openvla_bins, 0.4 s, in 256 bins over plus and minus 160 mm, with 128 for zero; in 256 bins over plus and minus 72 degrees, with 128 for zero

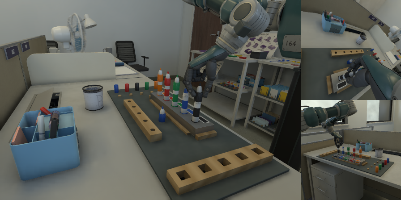R 146 -22 525, 2 95 32, -93 -10 36, 15, tips 12 33 126, 22 63 124, 4 64 123, -10 40 66, -21 39 59. Base. Camera 304, 3 -93 -36

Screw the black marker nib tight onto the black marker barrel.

127 128 129 126 208 159 1 128 128 128 128 128 128 128 128 128 128 128 128 128 128 128 128 128 128
